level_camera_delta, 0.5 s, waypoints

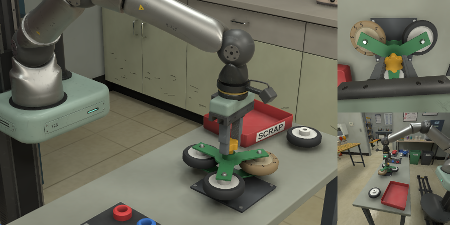R 137 557 1049, 0 100 0, -61 0 -79, 36. Camera 662, 0 42 91, 100 0 0

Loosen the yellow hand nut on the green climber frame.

R497500500500499500514
